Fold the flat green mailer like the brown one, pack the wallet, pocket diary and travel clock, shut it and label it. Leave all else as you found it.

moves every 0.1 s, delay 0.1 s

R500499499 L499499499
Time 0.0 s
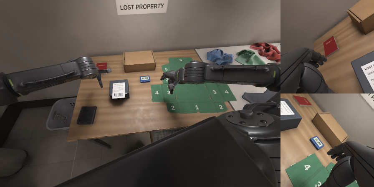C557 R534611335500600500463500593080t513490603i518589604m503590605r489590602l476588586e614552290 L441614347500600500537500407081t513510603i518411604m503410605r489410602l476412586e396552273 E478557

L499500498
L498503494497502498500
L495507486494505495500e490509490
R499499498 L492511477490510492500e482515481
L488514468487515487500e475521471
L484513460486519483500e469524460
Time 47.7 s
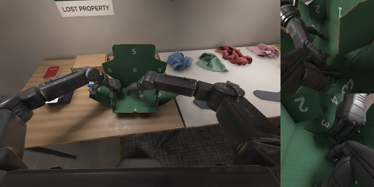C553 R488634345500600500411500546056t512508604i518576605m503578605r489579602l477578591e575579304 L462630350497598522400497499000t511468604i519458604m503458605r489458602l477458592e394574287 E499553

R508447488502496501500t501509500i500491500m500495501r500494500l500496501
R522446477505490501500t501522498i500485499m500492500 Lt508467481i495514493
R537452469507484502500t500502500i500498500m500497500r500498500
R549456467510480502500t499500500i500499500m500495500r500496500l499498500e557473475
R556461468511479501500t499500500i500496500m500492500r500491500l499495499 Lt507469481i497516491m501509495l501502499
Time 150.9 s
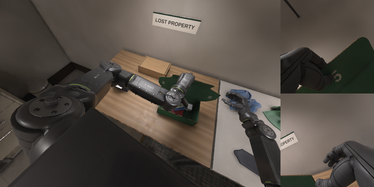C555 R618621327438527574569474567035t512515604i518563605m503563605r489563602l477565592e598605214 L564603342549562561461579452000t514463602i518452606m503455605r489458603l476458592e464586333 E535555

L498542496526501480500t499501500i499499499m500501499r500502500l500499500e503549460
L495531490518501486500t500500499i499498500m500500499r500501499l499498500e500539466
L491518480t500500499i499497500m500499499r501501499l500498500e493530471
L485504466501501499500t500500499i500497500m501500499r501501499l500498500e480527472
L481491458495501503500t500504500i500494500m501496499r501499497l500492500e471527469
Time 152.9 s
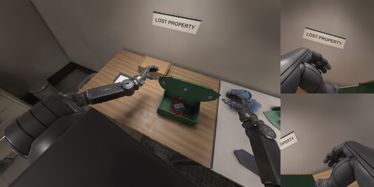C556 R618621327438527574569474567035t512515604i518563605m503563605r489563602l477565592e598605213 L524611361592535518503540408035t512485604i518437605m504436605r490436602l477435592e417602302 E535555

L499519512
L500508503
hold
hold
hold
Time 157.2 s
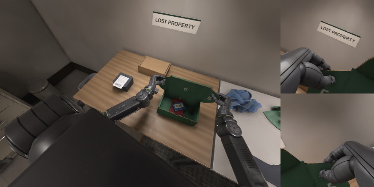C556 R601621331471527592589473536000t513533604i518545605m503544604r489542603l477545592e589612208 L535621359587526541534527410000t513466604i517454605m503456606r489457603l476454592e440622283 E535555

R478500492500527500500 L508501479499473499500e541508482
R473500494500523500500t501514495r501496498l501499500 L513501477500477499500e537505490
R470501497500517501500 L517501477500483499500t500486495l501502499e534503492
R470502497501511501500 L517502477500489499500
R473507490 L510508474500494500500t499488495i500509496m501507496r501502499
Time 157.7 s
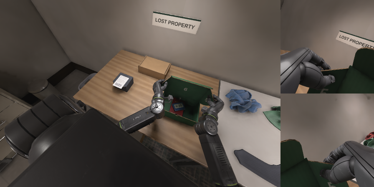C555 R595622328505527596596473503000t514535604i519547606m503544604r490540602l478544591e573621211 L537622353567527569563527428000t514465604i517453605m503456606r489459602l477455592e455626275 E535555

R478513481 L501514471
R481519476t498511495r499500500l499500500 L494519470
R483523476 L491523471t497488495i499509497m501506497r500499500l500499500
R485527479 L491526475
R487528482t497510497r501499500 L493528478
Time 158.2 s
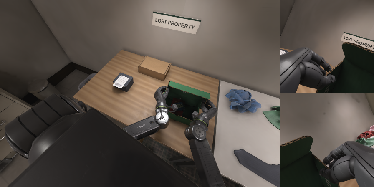C555 R587626321511526596596474496000t515535604i519550606m503545604r489539601l477544592e566623206 L537626343563526573568527432000t515465604i518452605m503456605r490460601l477456591e456626269 E535555

R489528486 L494528483
R491526490 L496526487
R493519495 L498518492
Lt497489496m501508496r500499500l500499500
R496506501 L501505498
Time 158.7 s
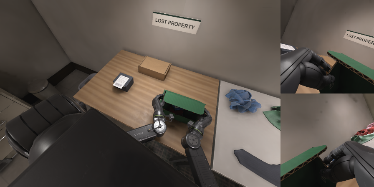C555 R584635314511525596596474496000t514535604i519550606m503545604r490539602l477544592e564624200 L535636336563526573568527432000t514465604i518451606m503456606r490460601l477455591e453626265 E535555

hold
hold
hold
Lt498494498i500505498m500504498
Lt501500500i500501500m500501500
Rt498510496i498485495m501496499 Lt500501500i500499500m500499500r500499500l500499500
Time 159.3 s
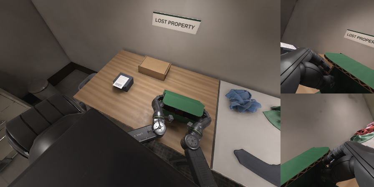C555 R584636314511525596596474496000t514535604i519550606m503545604r490539602l477544592e564624200 L534637335563526573568527432000t514465604i518450606m503456606r490459601l477454591e452626265 E535555

Lt500502500i500499500m500498500r500498500l500498500
Lt499502500i500499500m500498500r500497500l500497500
Lt499503500i500499500m500497500r500496500l500497500
Lt499509500i500494499m500489499r500489501l500493500
Lt499514500i500488498m501485498r500484501l498487501
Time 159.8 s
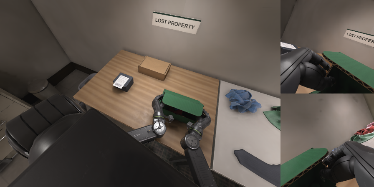C555 R584637314510526596596474497000t514534604i519548606m504544605r490539602l477544592e564624200 L535637335563527573567527431007t514468605i518446606m503452607r490456601l478451591e452626265 E535555

Lt499514500i500486498m501487499r500488501l499487501
Li500489498m500493500r499490500l500490500
Li500499500m500498500
Li500505501
L496499495i500506501
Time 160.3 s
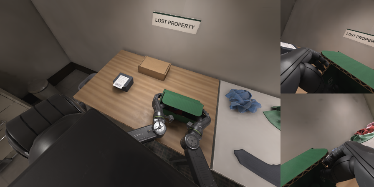C555 R584637314510526596596474497000t514534604i519548606m504544605r490539602l477544592e563624200 L535637335564527572567527431037t512484605i518432604m503437605r489438602l477436592e452626265 E535555

L491498486
L482494478
L470490472i500501500
Ri498486494m500498498 L460480475
L454466483500500499500e455488480
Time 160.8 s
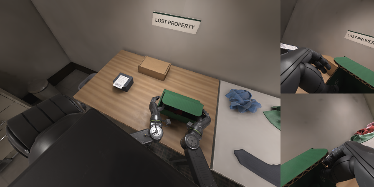C555 R583637314510526596596474497000t514534605i519548606m504544605r490539602l477544592e563624200 L529635328564527572567527431035t512484605i518437605m503437605r489437602l477435592e447626261 E535555

L461455498499505502500t500504500i500497500m500497500r500496500l500496500e458487485
L477449512497515509500e461488505
L498450521496525515500t500505500i500495500m500495500r500495500l500495500e467491531
L517455522495533520500t500505500i500494500m500495500r500495500e474491559
R498502501499499500500 L532462518494538523500m500496500l500496500e485489582
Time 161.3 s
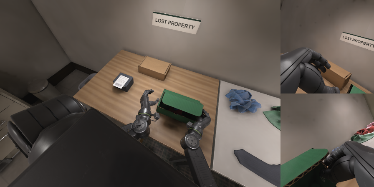C555 R584637314510526596596474497000t513534604i517548606m504544604r490539602l477544592e564624200 L519621329570535563556529422041t512488604i518434605m503434605r489433602l477431592e431621259 E535555

L544468511494541525500t500507500i500493500m500493500r500493500l500496500e498483598
L552475504494543528500t501504500i500497500m500496500r500496500l500496500
L558481499495543530500t501508500i500493500m500492500r500492500l500495499
L560487494496541532500t500504500i500497500m500497500r500497500l500498499
L561493489497538533500t500507500i500493500m500493500r500493500l500494497
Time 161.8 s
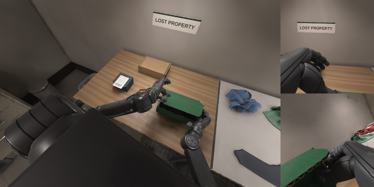C555 R584637314510526596596474497000t513534604i517548606m504544604r490539602l477544592e564624199 L539609332573567513490529405060t513497605i518424605m503424605r489423602l477423591e432616295 E535555

L559498484500536535500t500505500i500495500
L557503480504534535500e573463555
L552508476508531536500e572454550
L545513473511528535500e570441548
L534518474514523532500e562436541
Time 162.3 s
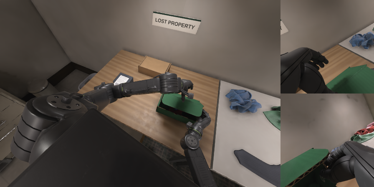C556 R583637314510526596596474497000t513534604i517548606m504544604r490539602l477544592e563624199 L558611325539592490442516420072t513503605i518419605m503419605r489418602l477418588e457603320 E535555

L522523478515518527500e551441530
L511527484513512519500e536456518
L503528489508506511500e521472510
Ri499485494m500499500r500498499 L499523493e510484505
L498514496
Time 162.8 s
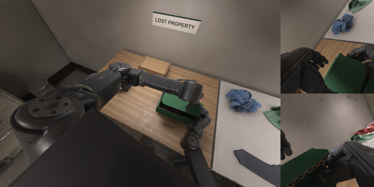C556 R583637314510526596596474497000t513534605i517547606m504544604r490539602l477544592e563624199 L567620316505600501421504439072t513503605i518419605m503419605r489418602l477418588e476583332 E535555

hold
hold
hold
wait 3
L499500500
L498501500t500501500
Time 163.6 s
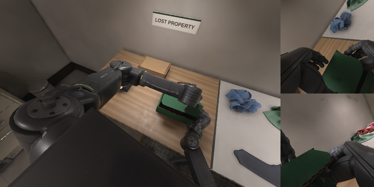C556 R583637314510526596596474497000t513534605i515547606m504544604r490538601l477544592e563624199 L566624315503600502421503439072t512503605i518419605m503419605r489418602l477418588e477581332 E535555

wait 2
L499500500
Rt498511496r500500499
Lt500500499
hold
Rt499506498i501493498
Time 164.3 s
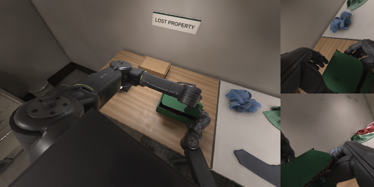C556 R583637314510526596596474497000t513534605i515547606m504544604r490538601l477544592e563624199 L566624316503600502421503439072t513503604i518419605m503419605r489418602l477418588e476581332 E535555

Rt501500500i500499500m500499500r500500501
Rt500499500i500501500m500501500r500501501l500501500 Lt500500501
Rt500498500i499501500m500502500r500502500l500502500
Rt499498500i499501499m500503500r500503500l500503500
Rt499497500i499502499m500503500r500503500l500504500 Lt500499500
R499499500t500492500i501508499m500509501r500513501l500510500
Rt500487500i502514499m500514501r500517501l499513500
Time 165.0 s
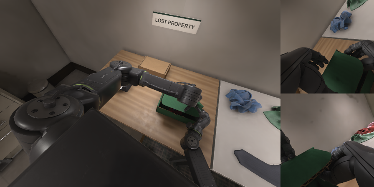C556 R583637314509526596596474498005t513531605i515550606m503547604r490541601l477547591e563624199 L566624316503600502421503439072t513503605i518419605m503419605r489418602l477418588e476581332 E535555

Rt500487500m500513501r500518500l500514500
Ri502506500m500508500r500512500l500510500
Rl500506500
hold
Rm500501500
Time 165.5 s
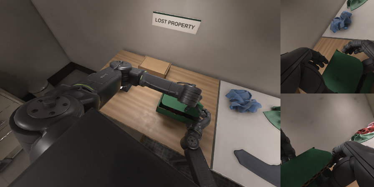C556 R583637314509526596596474498033t513516605i517563605m503562605r489562602l477564592e563624199 L566624316503600502421504439072t513503604i518419605m503419605r489418602l477418588e476581332 E535555

hold
R498499494
R495497486 Lt499499500
R494494473
R497491461
R505482455
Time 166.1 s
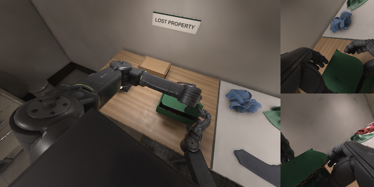C556 R582637310509527596596474498034t513516605i518563605m503563605r489563602l477565592e563623195 L566624315503600502421503439072t513503604i518419605m503419605r489418602l477418588e476581332 E535555

R516468456
R520461464498496498500t500499500i500501500m500502500r500502500l500502500e532477461
R515462475496489495500e543472468
R509470488492479492500t500496500i500504500m500504500r500504500l500504500e554465476
R506481500488470489500
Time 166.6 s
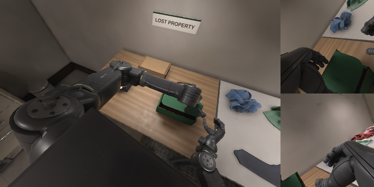C556 R587626295506529596596472502036t512515605i518564605m503564605r489564602l477566592e572616179 L566624316503600502421504439072t512503604i518419605m503419605r489418602l477418588e476582332 E535555

R510490511486464486500t500495500i500504500m500504500r500504500l500504500
R516497521484461484500t500495500i500505500m500504500r500505500
R525502530484460482500m500504500l500504500
R532506538484459481500t500494500i500506500m500506500r500506500l501504500
R538509545484460479500t500496500i500504500m500504500r500504500l501502500
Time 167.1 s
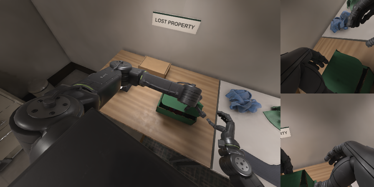C555 R589622299474545585581462545047t512509605i518569605m503569605r489570602l477571592e597599180 L566624316503600502421504439072t512503604i518419605m503419605r489418602l477418588e476581332 E535555

R541513550485461478500t500493500i500506500m500506500r500506500l500506498e543456573 Lt500499501
R540517553485463475500t500496500l500504499e526471581
R535524554485464473500t500495500i500505500m500505500r500505500l500504499e508486588
R524530552485466471500l500503499 Lt501499500
R511535548487467470500
